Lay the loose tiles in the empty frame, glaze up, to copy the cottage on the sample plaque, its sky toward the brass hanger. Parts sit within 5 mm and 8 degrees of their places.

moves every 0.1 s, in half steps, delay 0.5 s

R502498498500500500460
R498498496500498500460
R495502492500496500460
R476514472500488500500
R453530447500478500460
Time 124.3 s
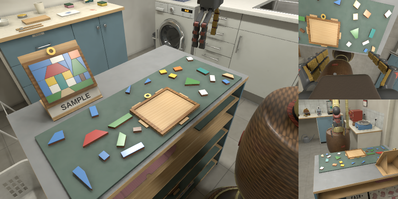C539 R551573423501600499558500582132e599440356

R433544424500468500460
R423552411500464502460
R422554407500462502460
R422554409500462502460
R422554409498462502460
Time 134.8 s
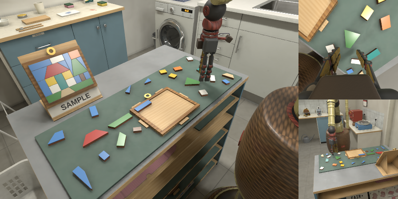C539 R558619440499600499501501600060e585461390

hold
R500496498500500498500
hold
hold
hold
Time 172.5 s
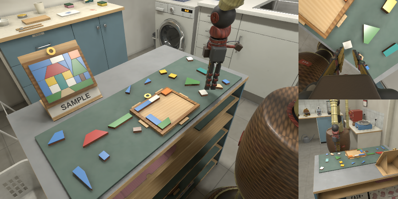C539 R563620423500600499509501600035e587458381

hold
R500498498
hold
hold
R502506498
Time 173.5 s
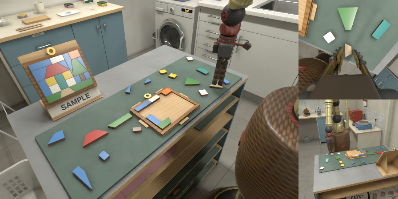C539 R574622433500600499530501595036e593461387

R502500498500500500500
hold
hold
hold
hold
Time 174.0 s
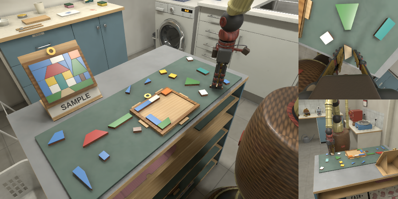C539 R574628433500600499531501595036e591464391

hold
R500488498
R500480496
R495468492500498500500
R485464483500492500500
R458460461500478500500
R432464436500462500500
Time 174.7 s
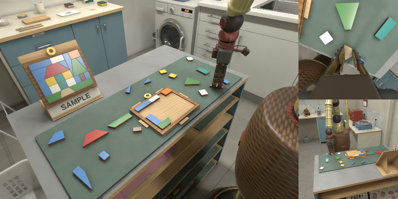C539 R575628433500600499531501595026e591464392

R411474416500452500500
R404486410500448500500
R402494408498446502500
R402496410496446502500
R402498410496446502500
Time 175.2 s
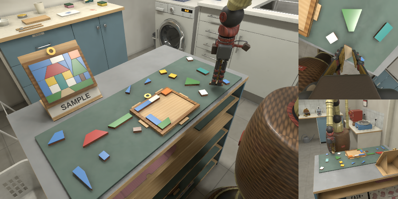C539 R571622430500600500524500597026e591460385

R402502410498446502500
R404508408498446504500
R407512410498448504500
R421514423496454502500
R436510440496464502500
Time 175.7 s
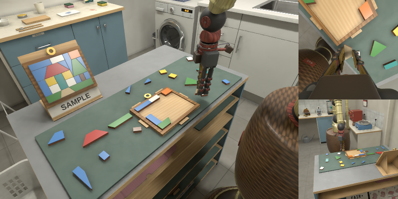C539 R550619411501600501485500599026e580457372

R460506465498478502500
R483502483498488504500
hold
R502498500
hold
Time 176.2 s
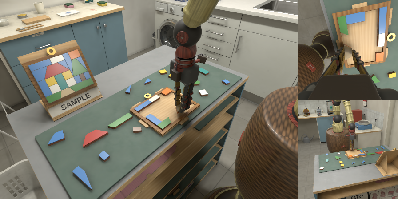C539 R525621387502600501440501580026e567459362

R500498500
hold
hold
hold
R506498502
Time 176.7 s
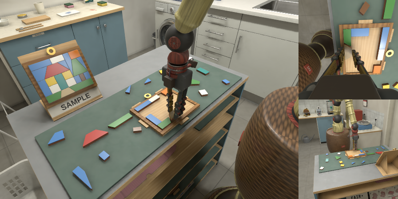C539 R519622382500600499431501573026e564460361

hold
hold
hold
hold
R502498500
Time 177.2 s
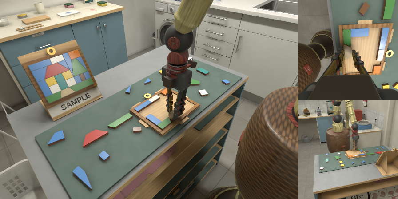C539 R519622382500600499432501573026e563461361

R502500500
R502504500
R502508500
R502510498
R502508498
R504506500
R504504500
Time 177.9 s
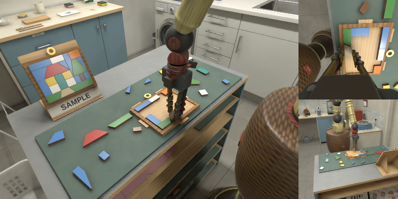C539 R519623382500600499432501573026e563461361

R504502500
R500500496
R500498494500500500510
R502496496500500500505
hold
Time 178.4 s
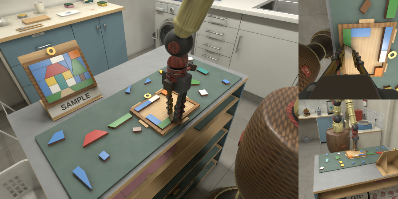C539 R519626382501600499432501573026e561462362

hold
R502498500
hold
hold
hold
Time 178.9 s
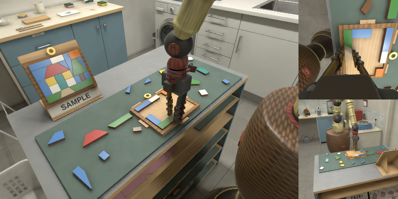C539 R519626381501600499432501573026e561463361

R504488500
R502478500500500500504
R496468502
R484464501
R456468499
R426476499
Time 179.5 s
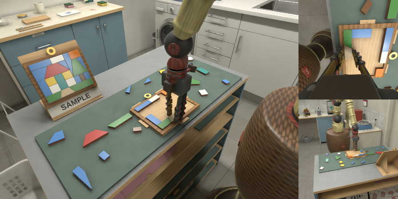C539 R519626381501600499432501573032e561463361

R404486498
R394494499500502500500
R394500499
R394502499
R396506497
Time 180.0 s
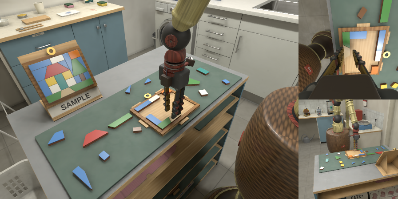C539 R515620381500600500432501573033e563460359

R400510498
R414512499
R432510500
R460504501
R482500501
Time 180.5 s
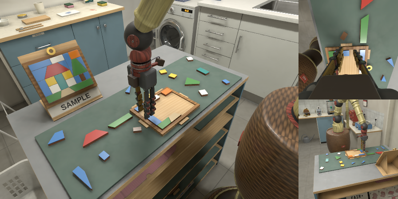C539 R489619381502600500432501573036e549467359

hold
hold
hold
hold
R502506500
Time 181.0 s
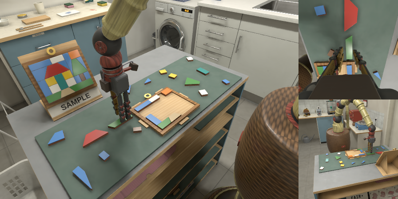C539 R469622381502600500432501573036e537476359

R502514500
R502524498500502500500
R502524500500502502487
R504518500
R504506500
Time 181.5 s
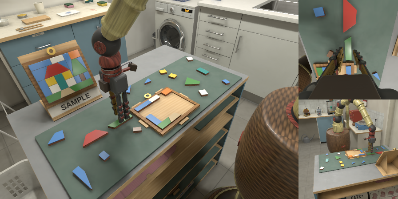C539 R468623381501600500432501573036e537477360

hold
hold
hold
hold
hold
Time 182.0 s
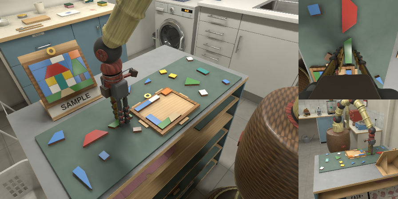C539 R467629381500600500433501574033e535480360

hold
R502488502
R504478502
R508468503
R522462503
R550460509
R581462517
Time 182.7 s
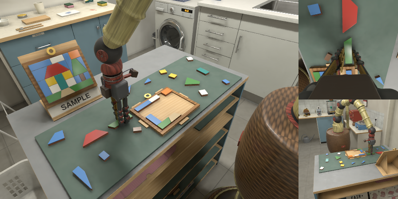C539 R468629380500600500433500574027e534480360

R603474523500498498500
R613482525
R615492523
R613496523
R615500525
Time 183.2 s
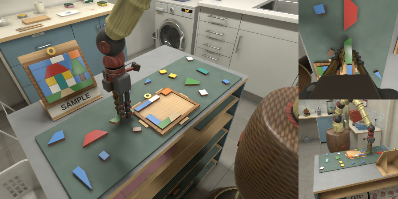C539 R471622381500600500433500574027e540474360

R615502525
R615506525
R611510523
R595512520
R575510517
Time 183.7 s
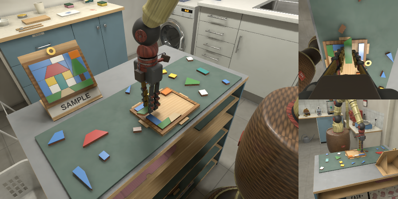C539 R496618387500600500432500574027e555464362

R547506511
R524504506
hold
R502498500
hold
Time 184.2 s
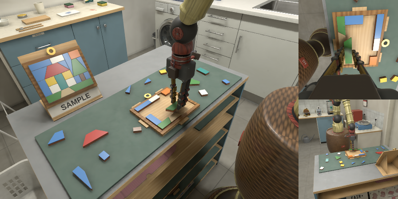C539 R525620393500600499432500574027e568459365

hold
R504498500
R502502500
R502506498
R502508498
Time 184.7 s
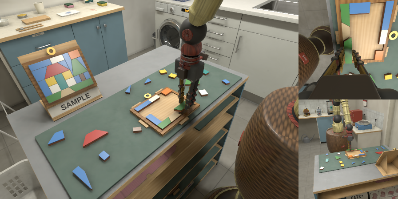C539 R531622394501600500432501573027e570459367

R502510500
R502510500
R502508500
R504504500
R504502500
R506500498
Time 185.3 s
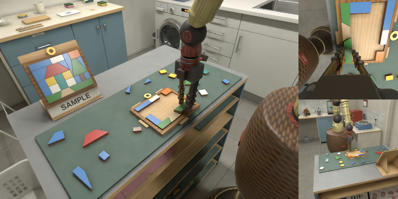C539 R531623394501600500432501573027e569460367

R508498497500498500510
R506498496500498500505
hold
hold
hold
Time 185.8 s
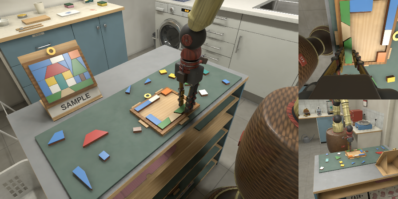C539 R531626394501600500432501573027e568462368

hold
R504496500
hold
hold
hold
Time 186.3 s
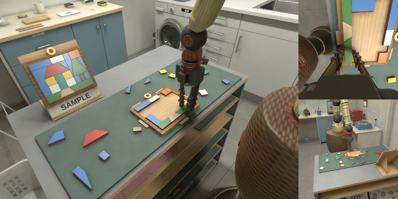C539 R532626394501600500432501573032e568462368

R502488500
R502478502500502500508
R508468504
R519466513500502500500
R544470535500506502500
R570476559500510500500
R592486574500514500500
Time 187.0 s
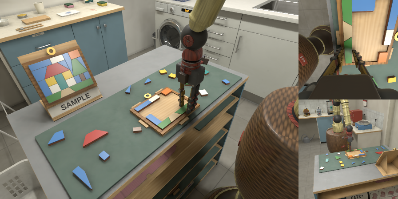C539 R532626394501600500432501573032e568461368

R599492582500514500500
R603498583500516498500
R601498583500516498500
R601502583502516498500
R601504583502514498500
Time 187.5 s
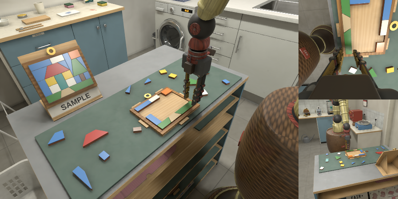C539 R540619400500600499435500576040e577457368

R601510583502514496500
R597512580502514496500
R586514568502514498500
R569510552502510498500
R542504533502506498500
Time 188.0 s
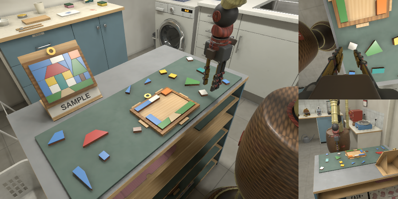C539 R564618420499600498445501584040e589457378

R519502513
hold
R502498498
hold
hold
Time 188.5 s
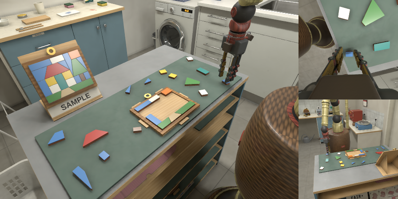C539 R586622439498600498455501589040e599461390

hold
R500498498
hold
R498498496
R496498494
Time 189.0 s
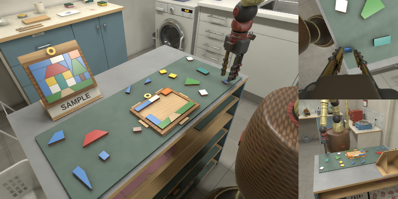C539 R588622441499600499456501590040e600461391

hold
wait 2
R502504498
R502512498
R502522498
R502526498500502498487
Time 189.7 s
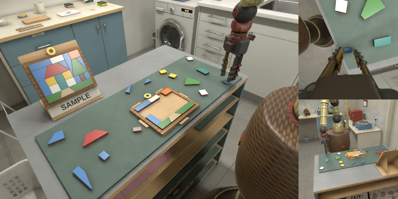C539 R588623440499600499456501590040e600462391

R500520496
hold
R500498498
hold
hold
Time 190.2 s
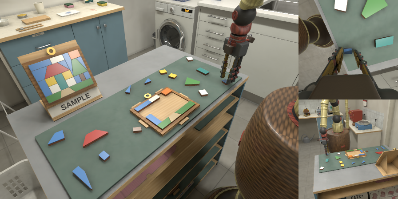C539 R588626440499600499456501590040e599463393

hold
hold
hold
R500488498
R500480496
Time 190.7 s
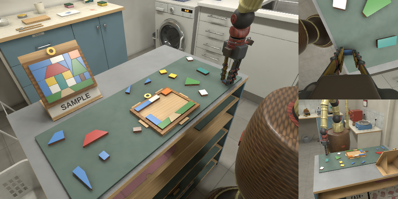C539 R588628440500600499457501590031e599465395

R494468494500498500500
R485462487500496500500
R460460471500494500500
R433466454500490500500
R413476442500486500500
R406484438500484502500
R404492434498484502500
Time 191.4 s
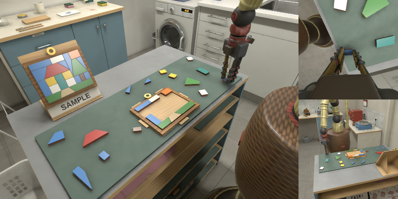C539 R588625440500600499456501590030e599463393

R404496434498486504500
R404500434498486504500
R404502436500484504500
R404508436500484502500
R406512438498484502500
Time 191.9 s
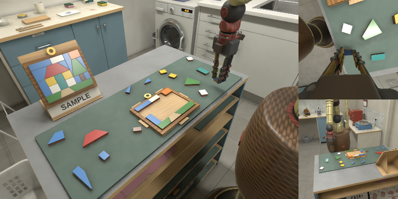C539 R571618430501600500448501586030e592458383

R419514445498488502500
R439510458498490502500
R464506474
R483502489
hold
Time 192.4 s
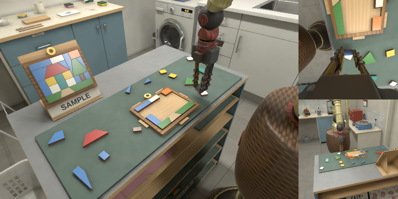C539 R547619414501600500437500578030e580458375

R502500500500498502500
hold
hold
hold
hold
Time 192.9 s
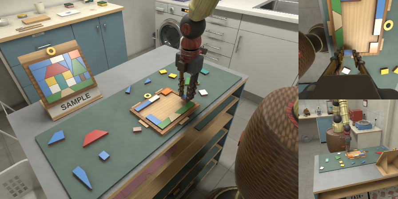C539 R533622405501600500432501573030e571460372

hold
R504496500
hold
R504496502
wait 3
R502498498
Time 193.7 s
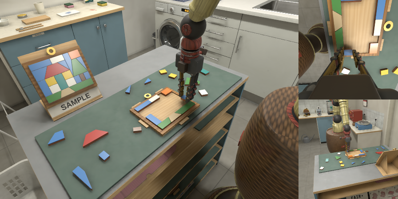C539 R533622405500600500431501573030e571461372

R502502498
R502506500
R502508500
R502508500
R502506500
R502504500
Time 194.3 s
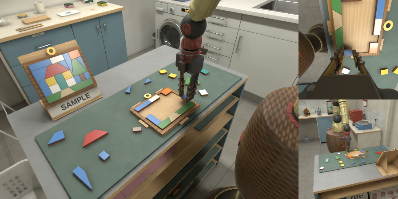C539 R533622405500600500431501573030e571460372

R504500498
R504498498500500500510
R504498498500500500505
hold
hold
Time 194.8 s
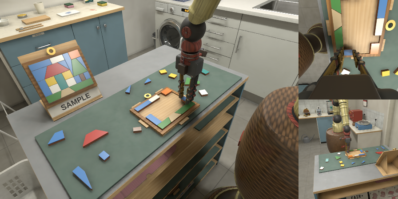C539 R533624405501600500431501573030e570462373

R502496500
hold
hold
hold
R502488500
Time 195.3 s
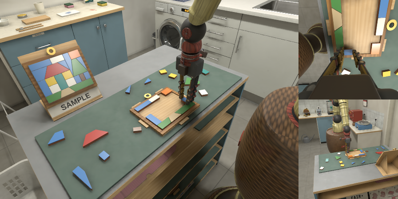C539 R534625405501600500431501573034e570462374

R504478500500502500508
R508468503500504500500
R516466507500510500500
R537476524500524500500
R561492542498540500500
R581506553498550500500
R583512557500554500500
